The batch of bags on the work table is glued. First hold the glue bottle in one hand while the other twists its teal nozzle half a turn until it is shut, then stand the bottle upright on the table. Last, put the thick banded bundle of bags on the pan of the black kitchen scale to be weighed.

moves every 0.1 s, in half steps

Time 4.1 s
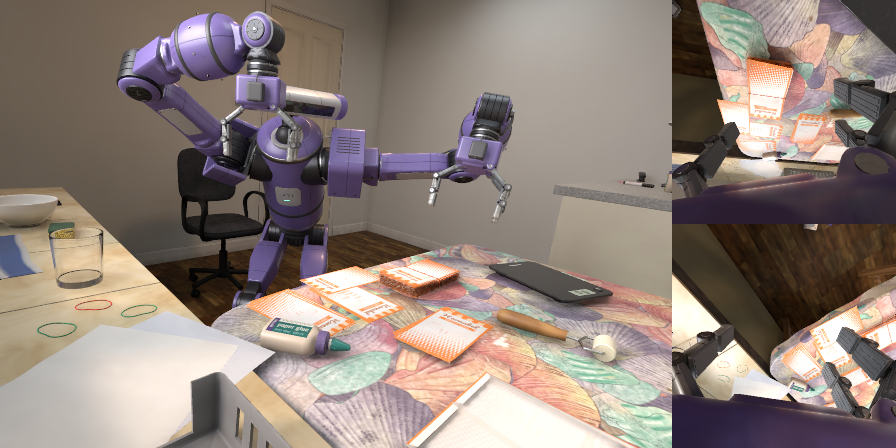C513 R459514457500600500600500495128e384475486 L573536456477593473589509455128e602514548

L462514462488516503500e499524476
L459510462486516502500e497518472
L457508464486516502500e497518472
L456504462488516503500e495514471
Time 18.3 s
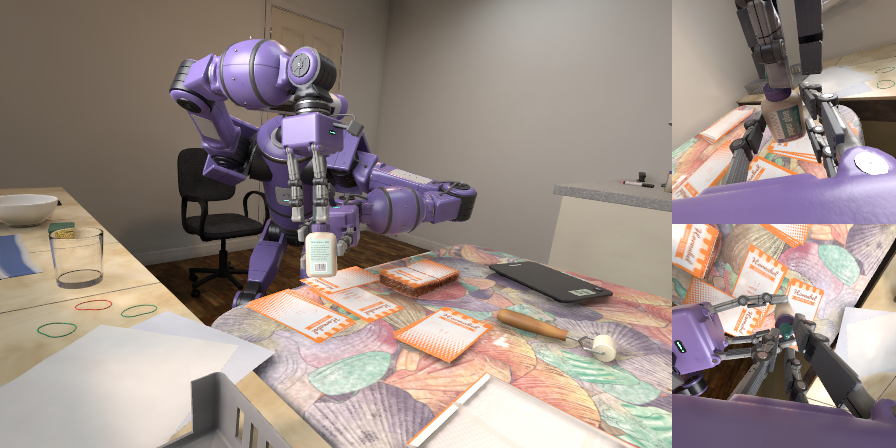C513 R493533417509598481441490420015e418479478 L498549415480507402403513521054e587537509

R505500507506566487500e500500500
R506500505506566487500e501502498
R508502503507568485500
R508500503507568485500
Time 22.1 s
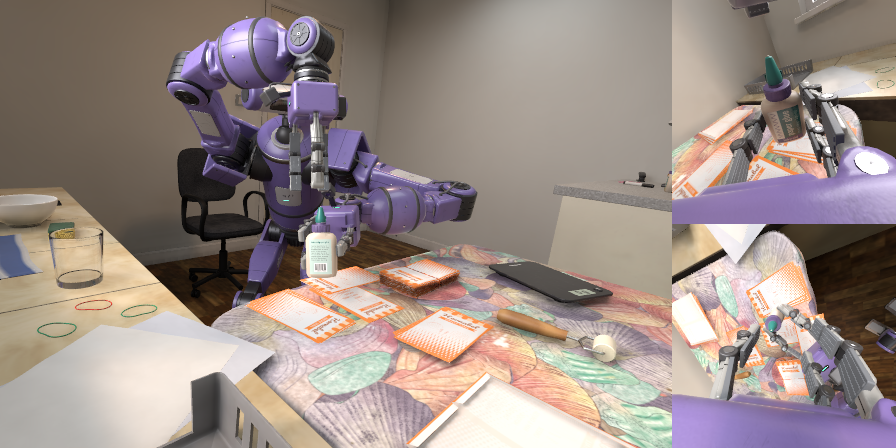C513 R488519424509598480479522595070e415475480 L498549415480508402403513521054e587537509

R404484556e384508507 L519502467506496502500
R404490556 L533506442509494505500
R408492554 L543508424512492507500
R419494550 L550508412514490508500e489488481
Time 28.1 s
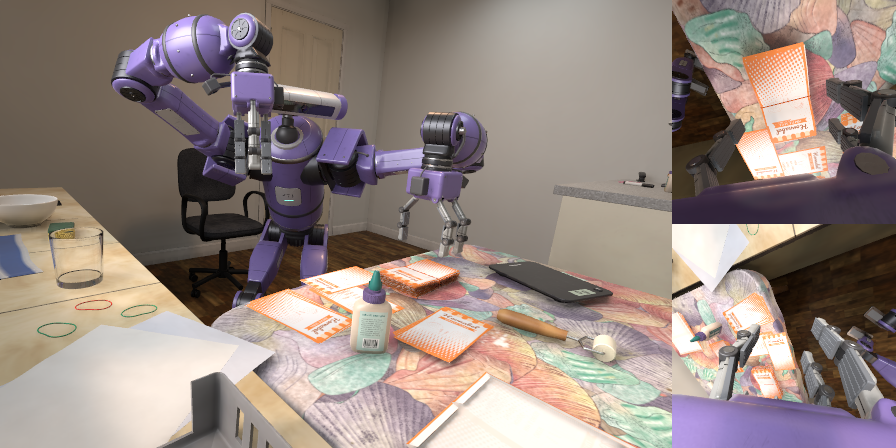C513 R460516441509598481479521595070e380475488 L554554451500600500565500424115e594506524

hold
hold
L501530498
L501558498
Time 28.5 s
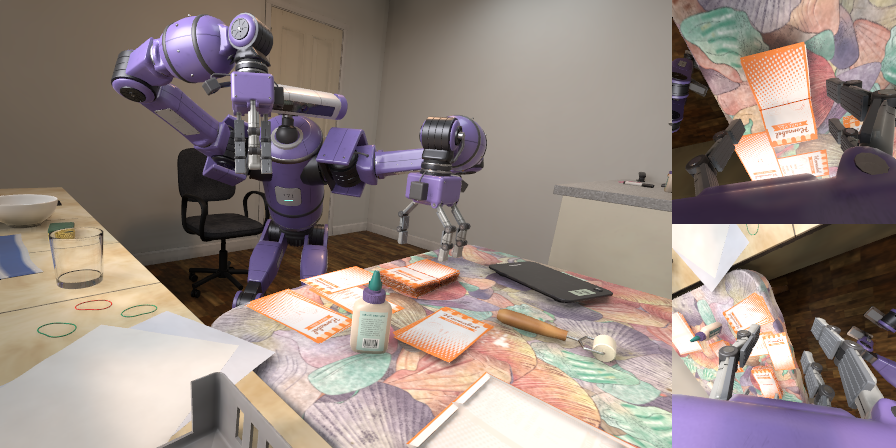C513 R460515441509598481479521595070e380475488 L554558451500600500565500424115e594506524

L501566498e502498507
L501560498
L501546498
L502536501
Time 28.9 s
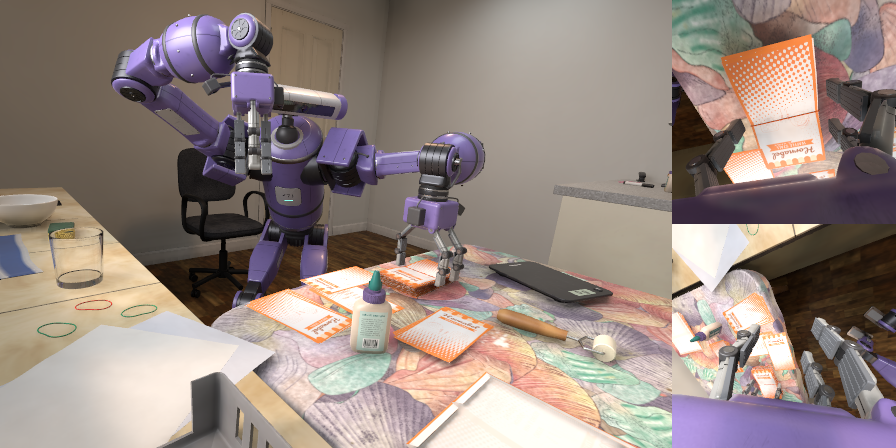C513 R460516441509598481479521595070e380475488 L554570450500600500565500424115e594507524

L502518501
L500506500
hold
hold
L500498500500500500467
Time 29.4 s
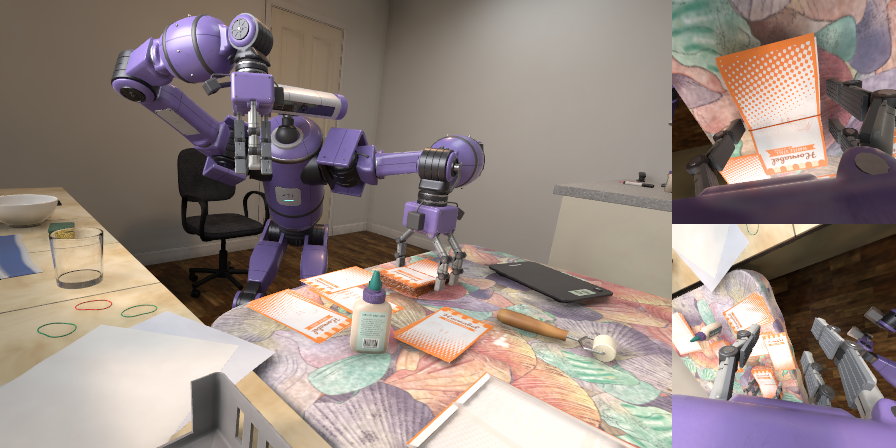C513 R460516441509598481479521595070e380475488 L554572450500600500565500424115e594507524

hold
hold
hold
hold
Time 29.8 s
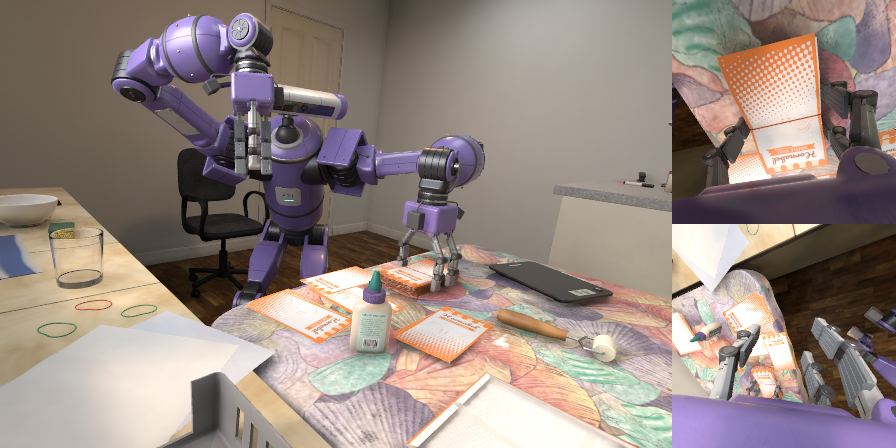C513 R460516441509598481479521595070e380475488 L554571450500600500565500424095e594507524

hold
hold
hold
L500504500500500500496
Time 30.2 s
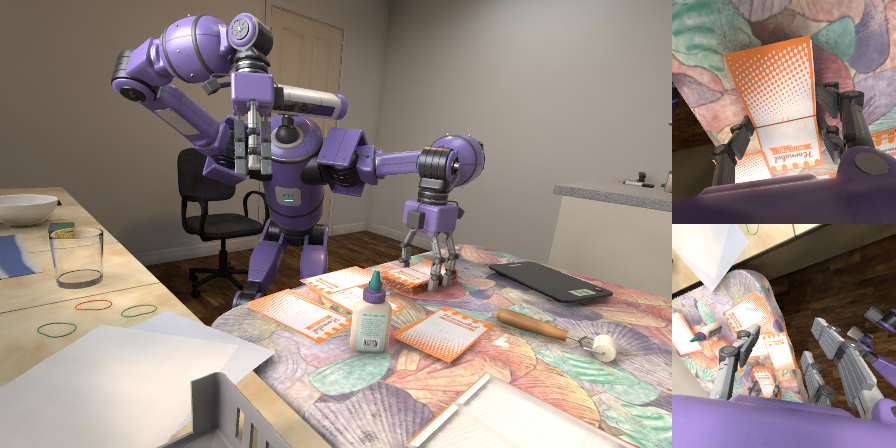C513 R460516441509598481479521595070e380475488 L554571450500600500565500424084e594507524

hold
hold
hold
L503498500
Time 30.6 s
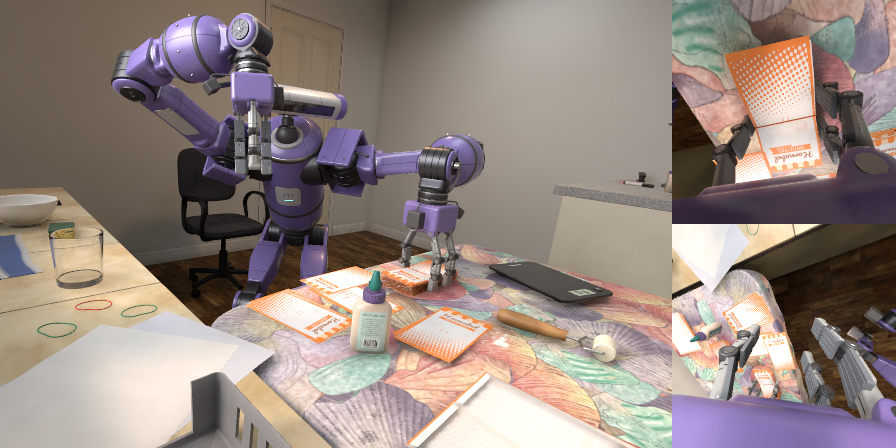C513 R460516441509598481479521595070e380475488 L554571450500600500565500424083e594507524

L507470501
L516438502
L539426508500504500500
L567436512500508500500
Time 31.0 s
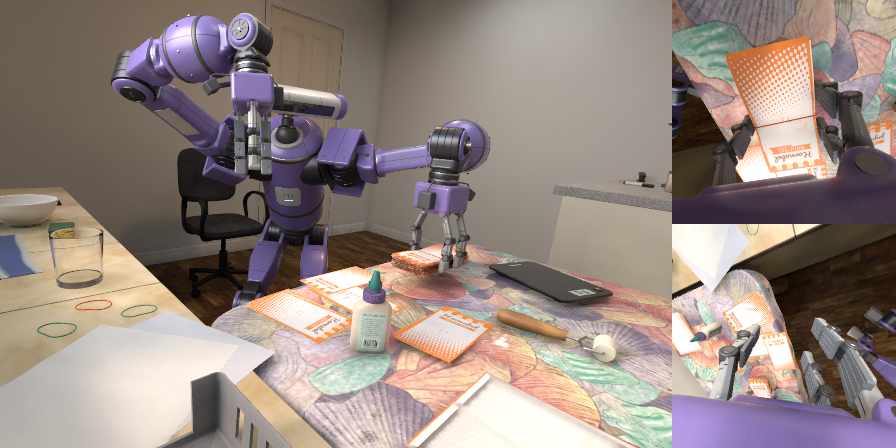C513 R460516441509598481479521595070e380475488 L561559452500600500563500423083e595503528

L592462517500510500500
L606486518500512500500
L612496520500512500500
L612498520500510500500e496468537
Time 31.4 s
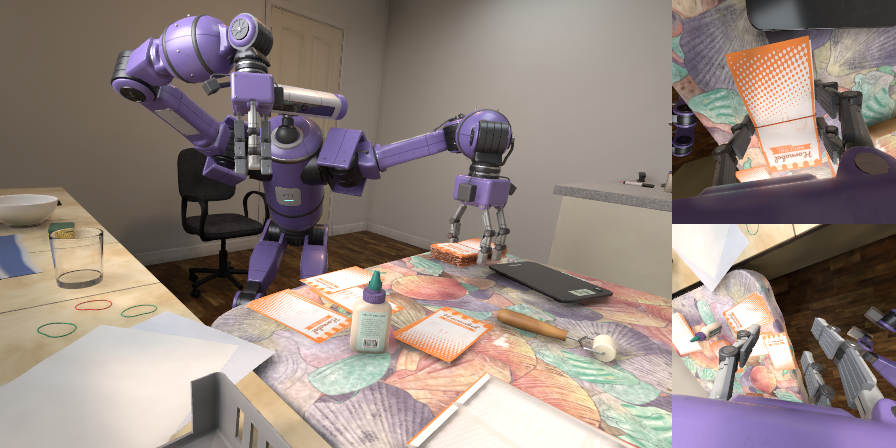C513 R460516441509598481479521595070e380475488 L585556456500600500556500417083e594491538

L612496520500512500500e497480526
L612496520498512499500e499488517
L612498520500512497500
L609498520500512497500
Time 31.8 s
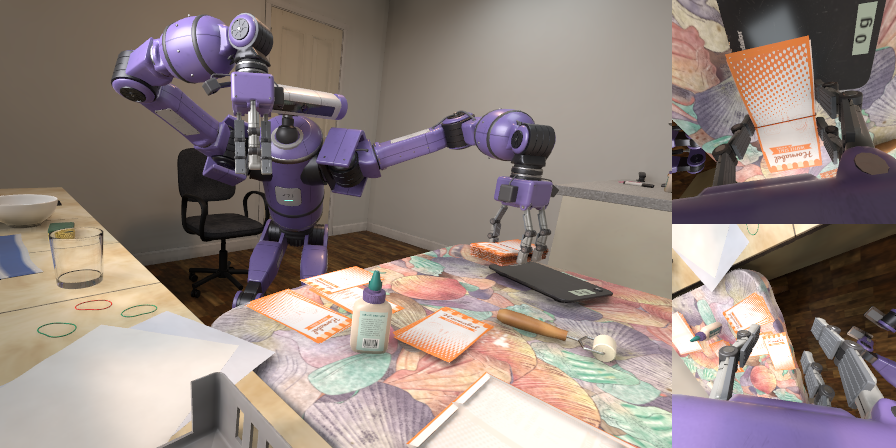C513 R460516441509598481479521595070e380475488 L610555460499600500548500412083e594488543

L600502519501512498500
L589506517501510498500
L571512513500508497500
L554516510500506497500
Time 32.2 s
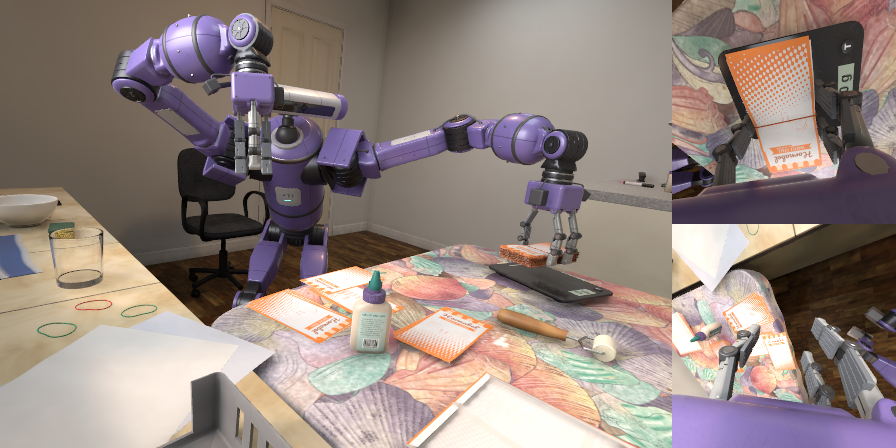C513 R460516441509598481479521595070e380475488 L628557464499600500542500409083e594490541

L527510504
L507504501
hold
hold
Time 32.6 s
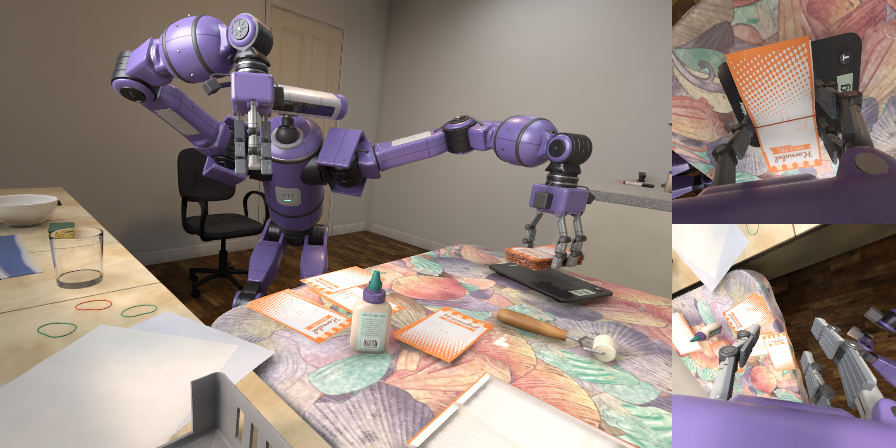C513 R460516441509598481479521595070e380475488 L630558464500600500541500409083e594491540

hold
L500498500
L501512498
L502536494
L502546491
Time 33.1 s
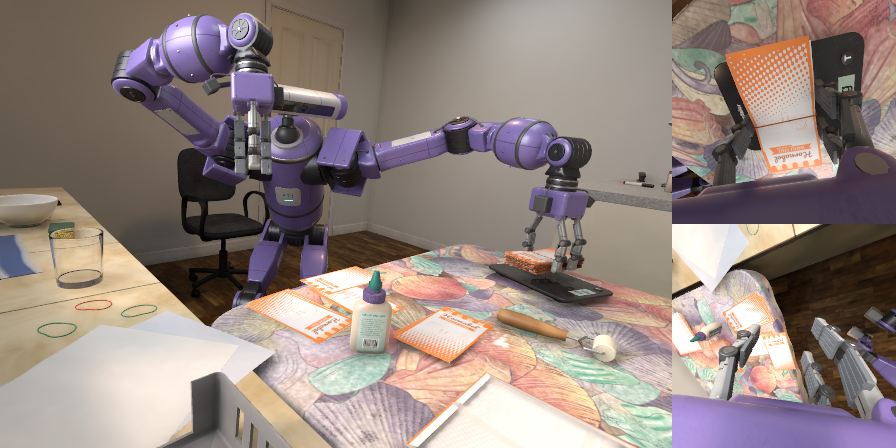C513 R460516441509598481479521595070e380475488 L631561464500600500541500409083e595492540

L502538491
L502522497
hold
L500504500
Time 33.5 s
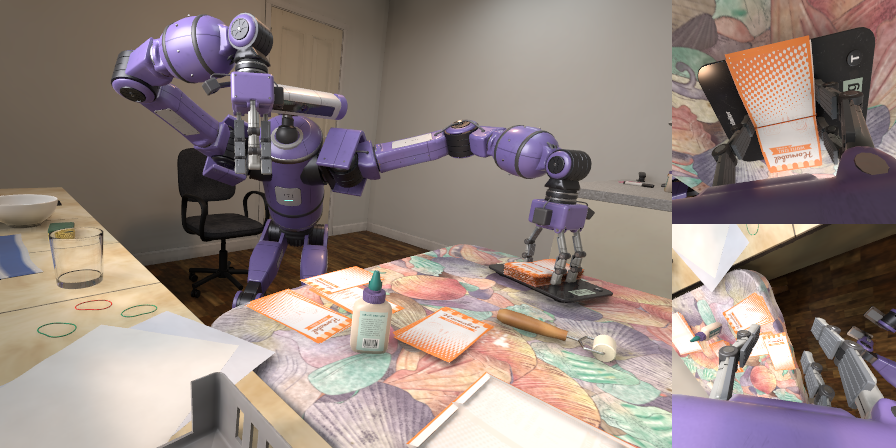C513 R460515441509598481479521595070e380475488 L631567463500600500541500409083e595494538

hold
hold
L500500500
hold
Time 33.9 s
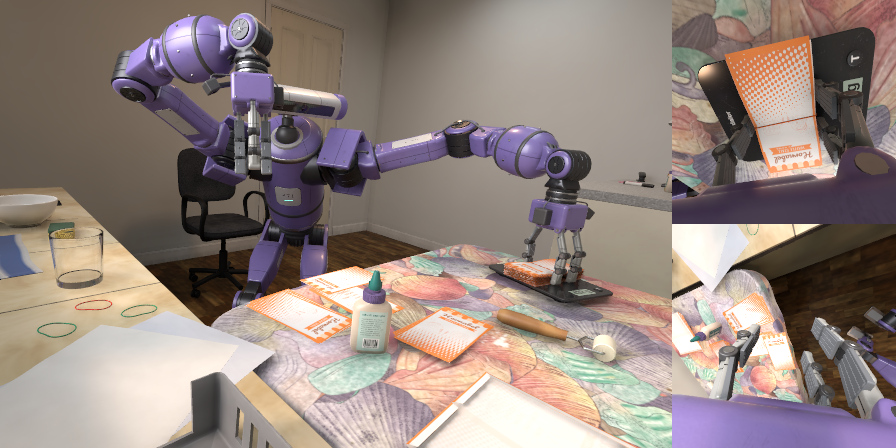C513 R460516441509598481479521595070e380475488 L631567463500600500541500409083e595494538

hold
hold
L500500500500500500535
hold
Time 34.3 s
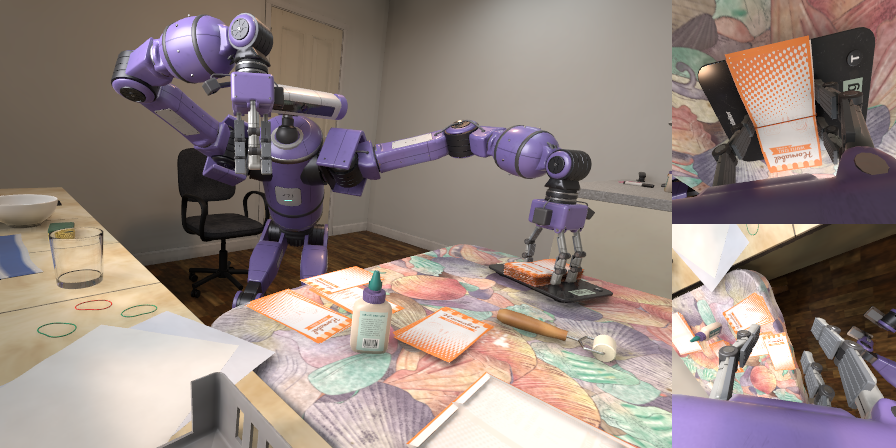C513 R460516441509598481479521595070e380475488 L631567463500600500541500409083e595494538

hold
hold
hold
hold
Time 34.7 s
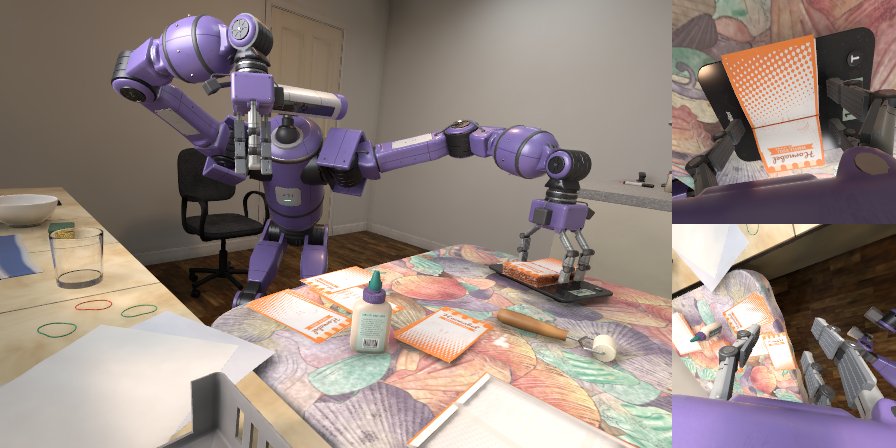C513 R460516441509598481479521595070e380475488 L631567463500600500541500409119e595494538

hold
hold
hold
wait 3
L500492500
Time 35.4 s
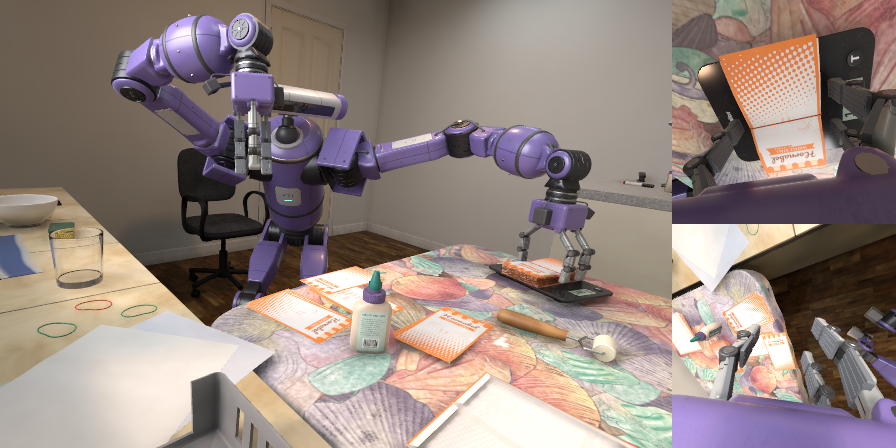C513 R460516441509598481479521595070e380475488 L631567463500600500541500409118e595494538

L500472500
L497450500
L493430505
L486420514
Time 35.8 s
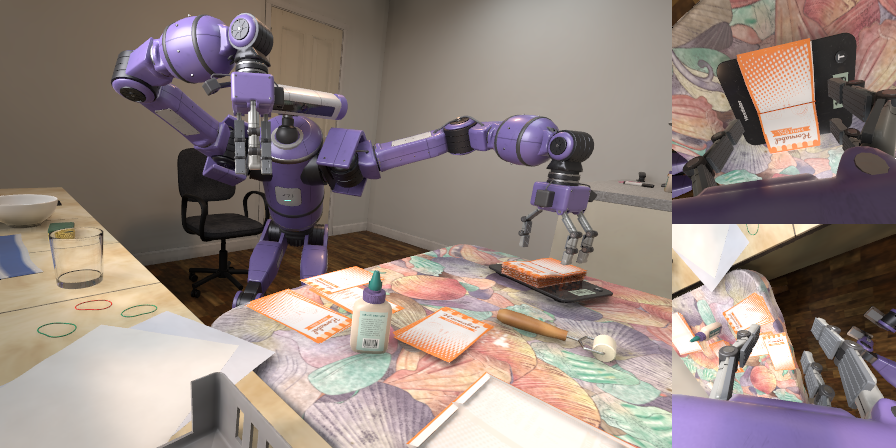C513 R460516441509598481479521595070e380475488 L630554463500600500541500409118e595492539

L473420527
L464426535
L467436535
L474454526
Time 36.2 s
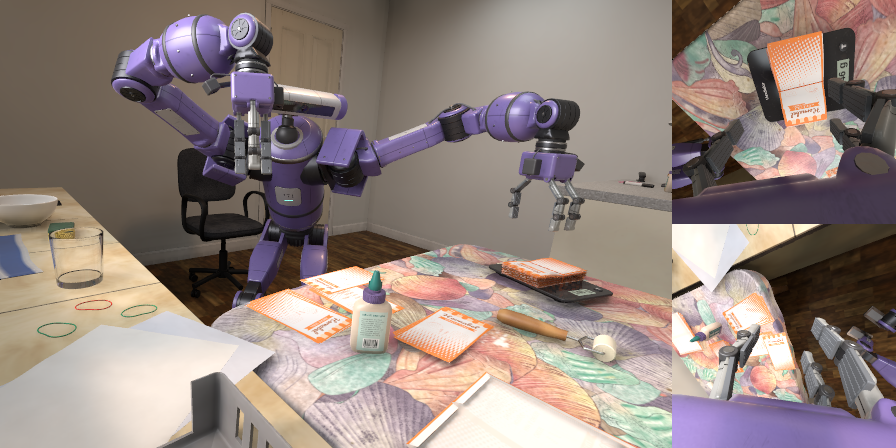C513 R460516441509598481479521595070e380475488 L623539471501600500541499409118e592483548

L488478511
hold
hold
hold
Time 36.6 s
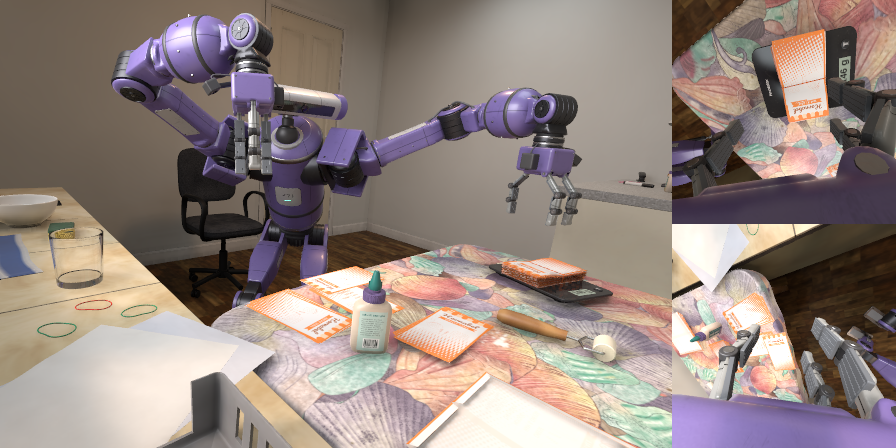C513 R460516441509598481479521595070e380475488 L622537471500600500541500409118e591482550

hold
hold
hold
hold
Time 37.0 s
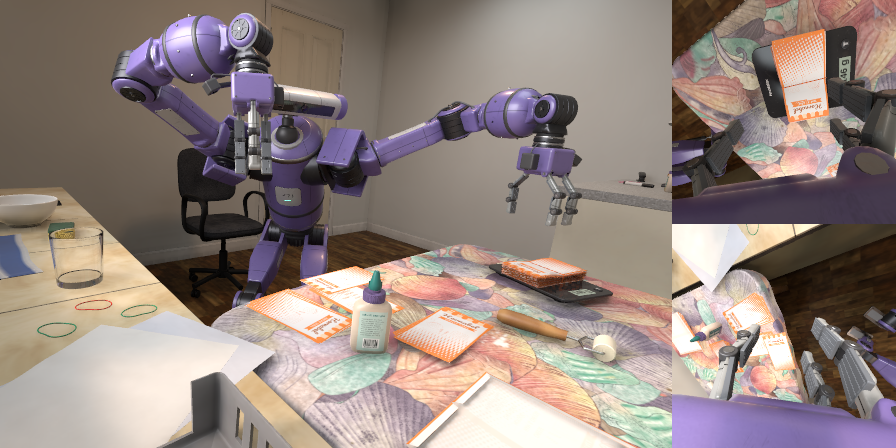C513 R460516441509598481479521595070e380475488 L622537471500600500541500409118e591482550

hold
hold
hold
hold
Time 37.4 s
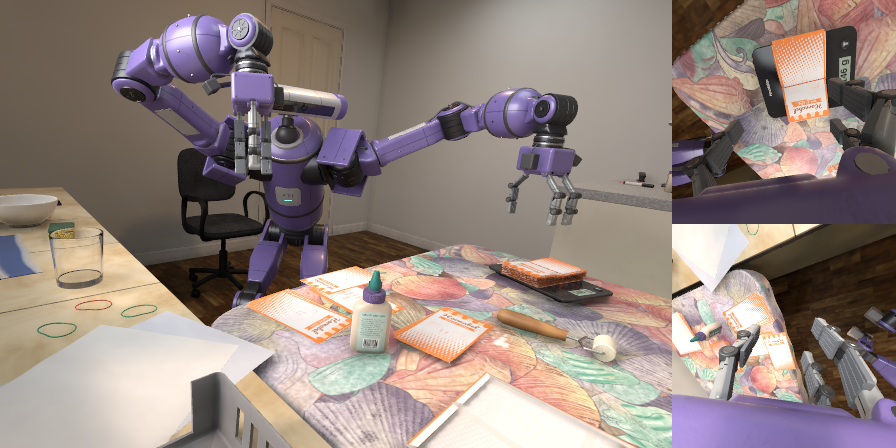C513 R460516441509598481479521595070e380475488 L622537471500600500541500409118e591482550

done
